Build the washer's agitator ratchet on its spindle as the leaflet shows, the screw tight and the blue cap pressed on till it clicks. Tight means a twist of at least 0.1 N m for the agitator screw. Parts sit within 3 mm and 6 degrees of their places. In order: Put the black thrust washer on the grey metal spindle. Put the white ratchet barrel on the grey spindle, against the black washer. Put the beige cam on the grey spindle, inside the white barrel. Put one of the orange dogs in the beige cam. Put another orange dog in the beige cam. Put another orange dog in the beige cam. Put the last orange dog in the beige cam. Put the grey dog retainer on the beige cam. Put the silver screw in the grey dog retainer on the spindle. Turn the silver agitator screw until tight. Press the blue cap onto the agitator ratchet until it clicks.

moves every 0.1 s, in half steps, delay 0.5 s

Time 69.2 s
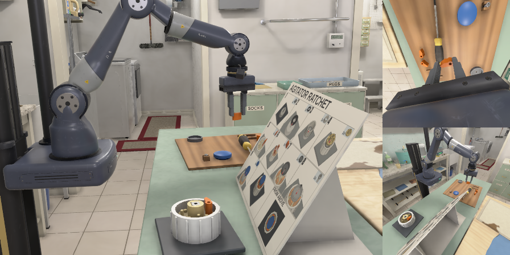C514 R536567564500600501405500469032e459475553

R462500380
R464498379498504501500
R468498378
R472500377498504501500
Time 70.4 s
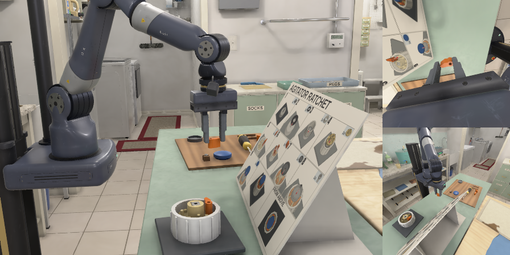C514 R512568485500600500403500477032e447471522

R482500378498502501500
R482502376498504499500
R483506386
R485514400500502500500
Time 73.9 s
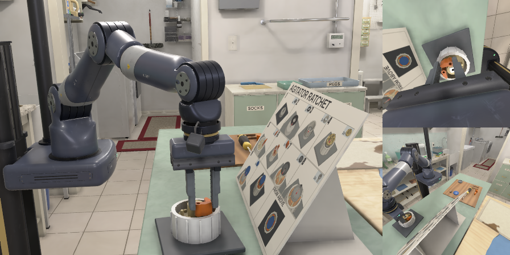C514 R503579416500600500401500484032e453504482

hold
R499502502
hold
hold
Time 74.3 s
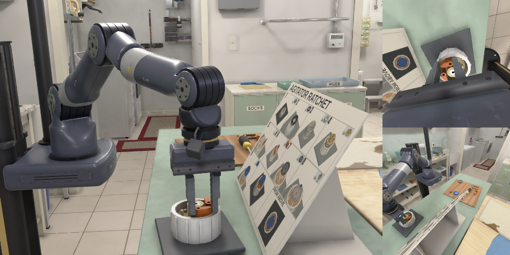C514 R503581416500600500401500484032e454505482

R499498502
hold
hold
hold
R498498501500500500514
R498498501500500500506
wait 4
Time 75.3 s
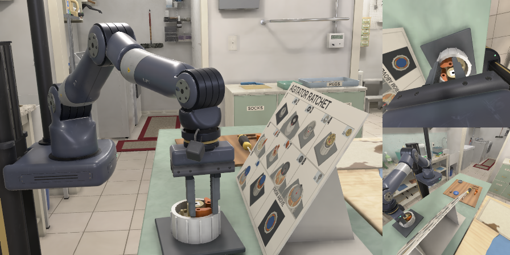C514 R503582416500600500401500484032e454505482

R501480502
R501462510
R503448539499504498500
R507448571499510498500
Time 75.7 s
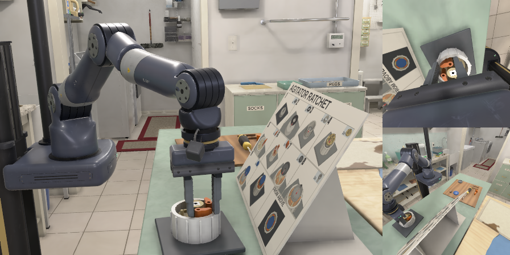C514 R503582416500600500401500484038e454505482

R509464602500514500500
R510488618501516502500
R513498628500516500500
R513498630502516499500
R512498624502518499500
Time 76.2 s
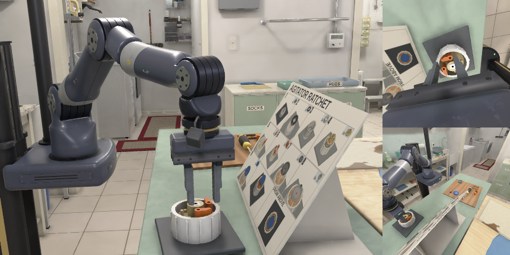C514 R504575419500600500401500485038e453500485

R512500624500518500500
R512500626500516500500
R513498628502516501500
R516498625502518501500
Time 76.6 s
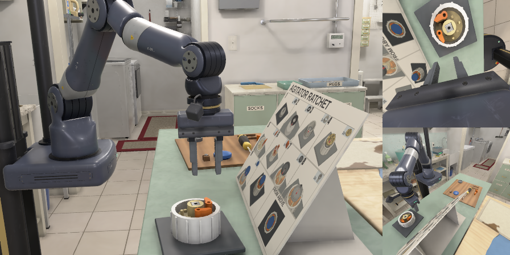C514 R506571444500600499400500496038e450483500

R521498621502518499500
R528500621502516499500
R533500618502516499500
R541500617502518499500
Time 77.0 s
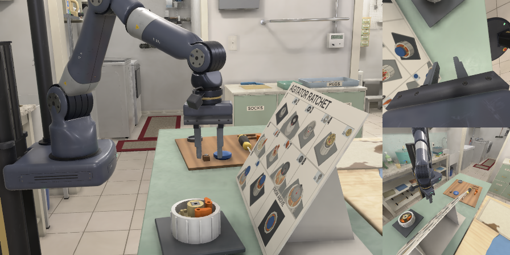C514 R509572471500600499400500509038e448474515

R546500614502518499503
R555500615502516499500
R560500610502516499500
R561500607502518499500
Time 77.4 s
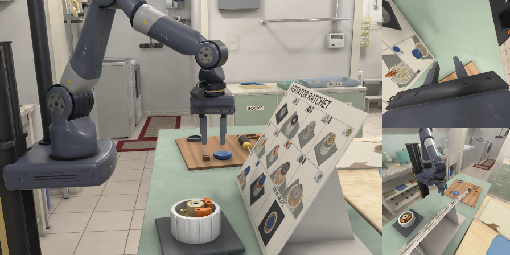C514 R514572499500600499403500522038e448470528

R562500605500518500500
R565500606500516500500
R565500606502516499504
R565500606502516499500
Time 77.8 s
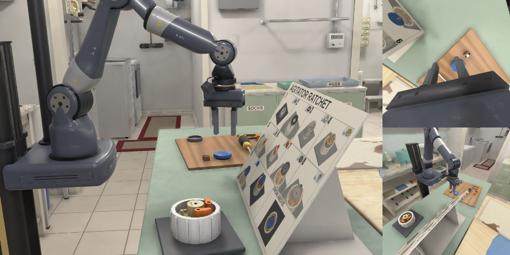C514 R524572524500600500406500535041e452471537

R564500604502516499505
R565502606502516499500
R561508601501516498500
R546532578499514498500
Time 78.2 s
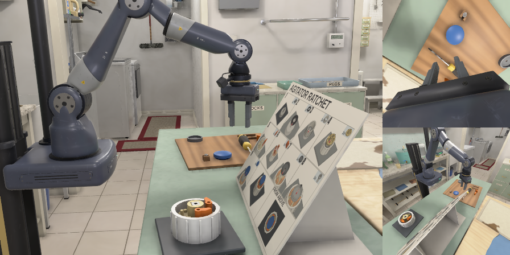C514 R538572548500600499412500547041e462477547

R528554546500508500500
R513558521
R501546504
R497524497501500498500
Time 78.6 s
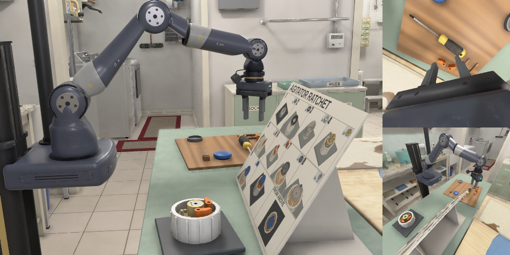C514 R553572572499600500418500558046e473489558

hold
R499498498
hold
hold
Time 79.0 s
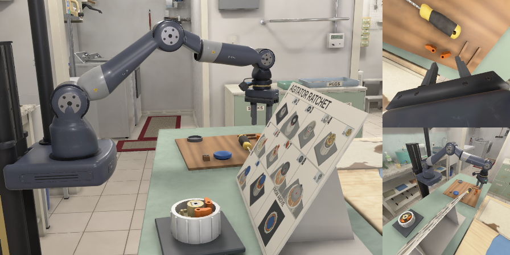C514 R560582584499600499423500563046e481502565

hold
R497498497
R498498494
hold
hold
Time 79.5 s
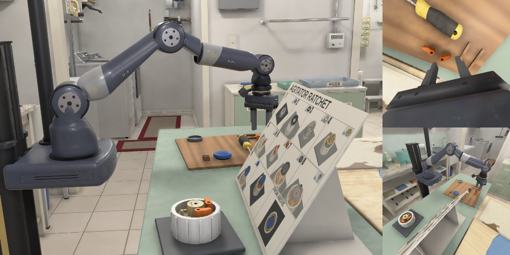C514 R560586584500600500423500563046e482502565

R498498499
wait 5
R498510499500502500500
R497522497500504500500
R497526497
R498524499
R498514499
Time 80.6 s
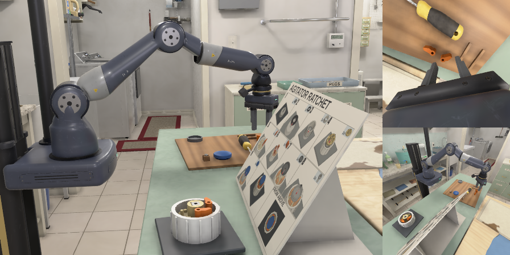C514 R560585583500600500423500563046e481502565

hold
hold
R498498499500500500475
hold
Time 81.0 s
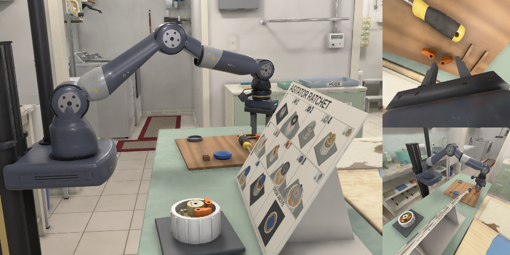C514 R560590583500600500424500565046e482504565

hold
hold
hold
hold
hold
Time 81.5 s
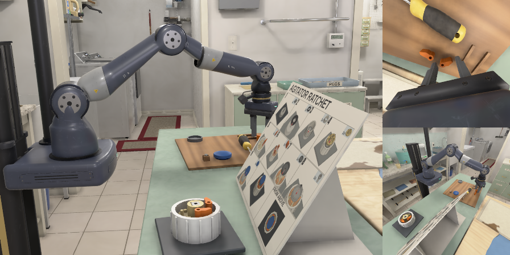C514 R560592583500600500424500565046e483504565

hold
R499478498
R499456498
R498428499
R496408495
R483408470500496500500
R465424439500490500500
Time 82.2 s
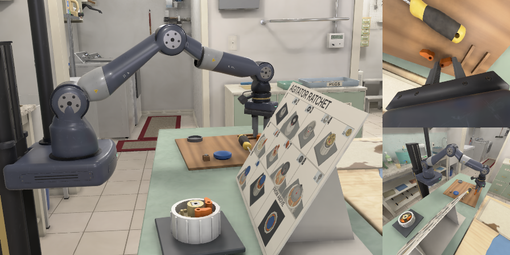C514 R560592583500600500424500565032e483504565

R450458415500486500500
R441486401500484500500
R438498391501482502500
R439498393500482500500
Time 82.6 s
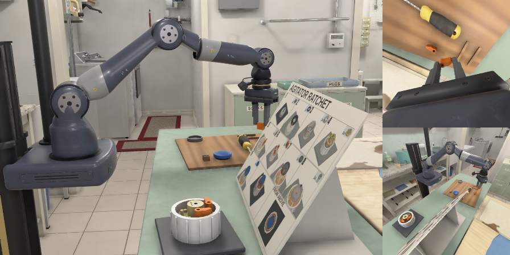C514 R560577583500600500424500565032e480499564

R440500395500482500500
R438498395498482501500
R436498392498482501500
R440498395500482500500
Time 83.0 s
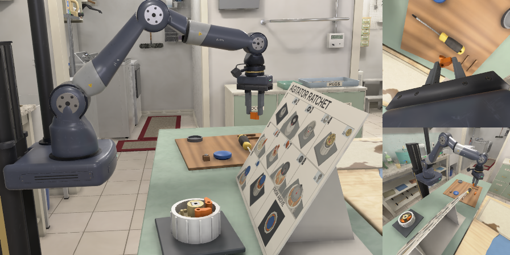C514 R550567566501600500418501557032e470484555

R443500392500482500500
R444500389498482501500
R445498387498482501500
R450500388498482501500
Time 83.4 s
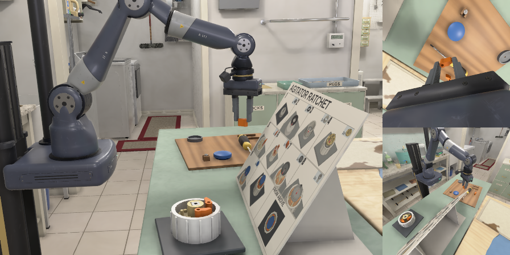C514 R537567542500600500411500545032e460475544

R454500386498482501500
R456500386498482501500
R460500387498482501500
R461500382500482500500
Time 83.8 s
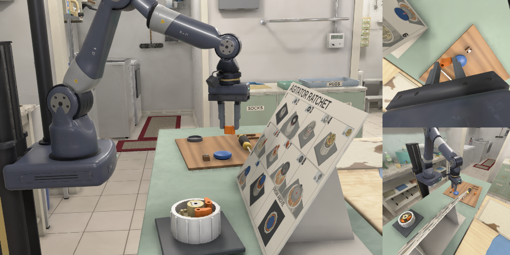C514 R525568519500600501405500532032e451470535

R463500384500482500500
R465500383498482501500
R465500383498482501500
R466500385498482499500
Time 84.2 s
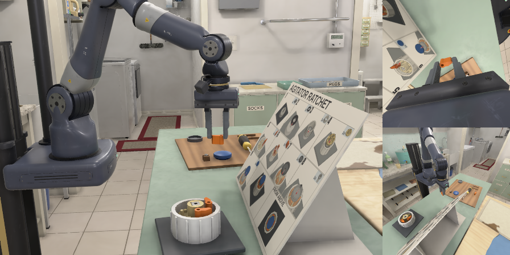C514 R514568494500600500402500518032e447470526

R465500383498482499500
R466500385498482501500
R467506391498484501500
R473514408498486501500
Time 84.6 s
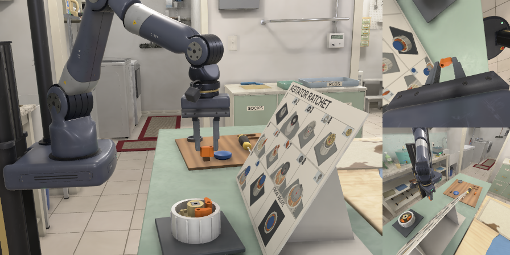C514 R506568468500600501400500504032e446473514

R482526445
R492534479500496500500
R499522498
hold
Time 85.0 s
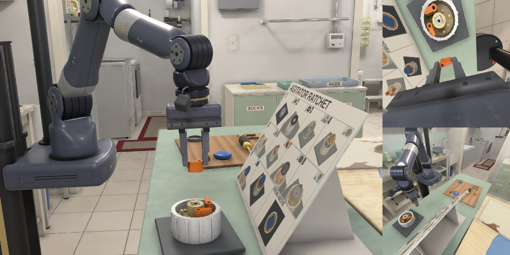C514 R499568442500600500400500490032e446480500

hold
hold
hold
hold
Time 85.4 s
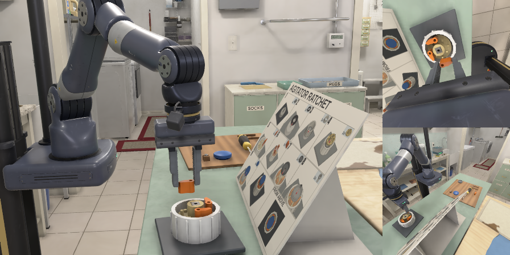C514 R495573428500600500401500483032e447488492

R499498502
R499498504
hold
hold
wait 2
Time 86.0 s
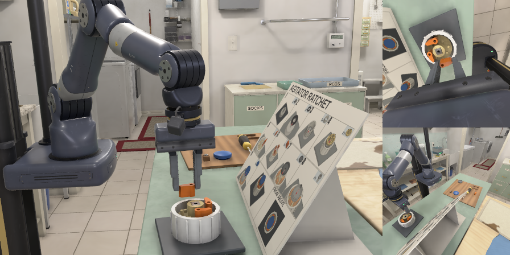C514 R495574428500600500401500483032e447488491

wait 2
R499502502
R499506502
R501508502500502500500
R500508500
R500508500
R498510501
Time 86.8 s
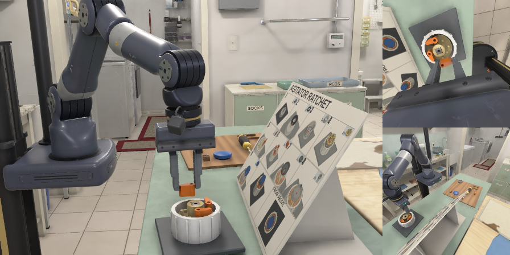C514 R495574429500600500401500483032e447488492

R499510502
R499508502
R499508502
R498510501
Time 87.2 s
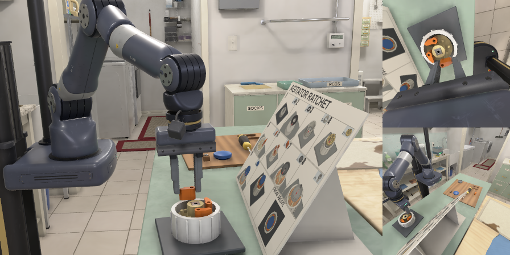C514 R496576429500600500401500484032e447489491

R498512501
R498510501
R499508502
R499508502
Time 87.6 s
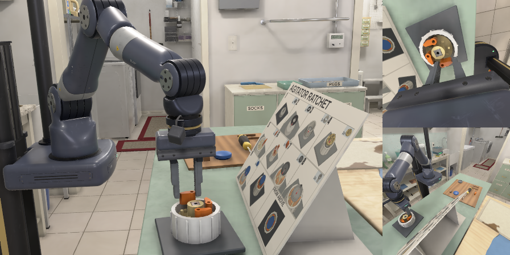C514 R496579429500600500401500484032e448489491

R499506502
hold
hold
R498498501
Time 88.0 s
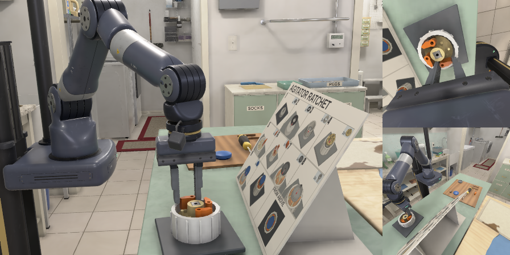C514 R496581429500600500401500484032e448490490

hold
hold
hold
R501500502500500500515
R501500502500500500506
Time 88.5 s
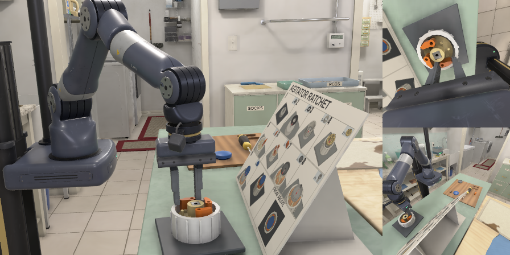C514 R496582429500600500401500484032e448490490

hold
hold
hold
hold
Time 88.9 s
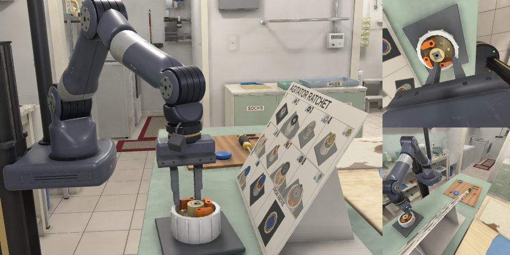C514 R495582429500600500401500484032e448490490

R499480502
R500462508499498498500
R506450534498492499500
R511450564500484500500
R515466594500476500500
R519488613500472500500
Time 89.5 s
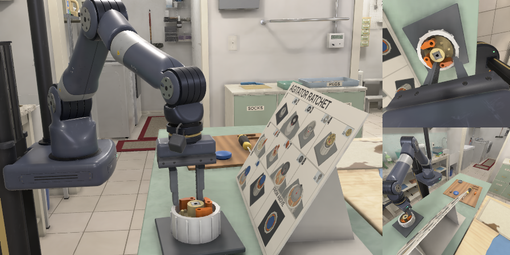C514 R496582429500600501401500484038e448491490

R522498623500470500500
R521500619501468502500
R521500619501468502500
R524498622502470499500
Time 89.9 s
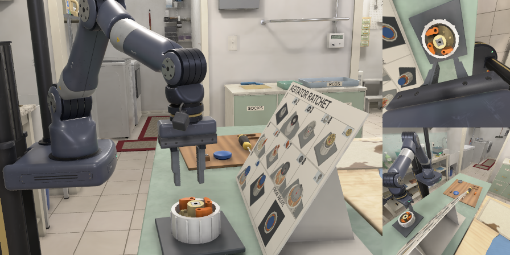C514 R497573436500600500403500478038e446484496

R523498620502470499500
R525500620500468500500
R531500618500468500500
R538500614502470499500
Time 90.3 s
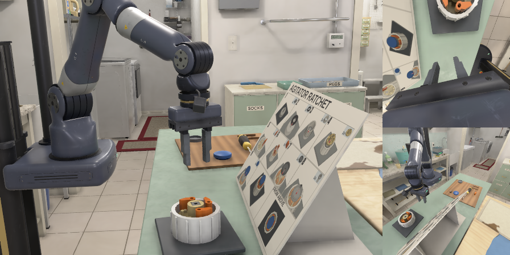C514 R501571461500600499410500456038e445474511

R546500614502470499500
R551500610502468499503
R556500604502468499500
R561500601502470499504
